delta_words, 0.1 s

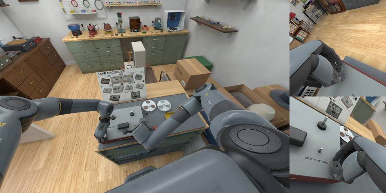R -19 668 286, 0 100 0, 16 0 99, 18, tips 17 29 123, 25 64 125, 6 63 124, -14 43 57. L -279 670 236, 0 100 0, 31 0 95, 18, tips 17 -30 123, 25 -64 124, 6 -65 125, -14 -59 121. Base. Head -19 49. Camera 754, 0 75 66, 100 0 0

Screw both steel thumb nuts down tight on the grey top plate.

R left 1 up 1 near 1 tipaway 0 open 1t500498500i500501500m500501500r500499500 L right 2 tipaway 0 open 1t500501500i500499500m500499500r500498500 B500500500
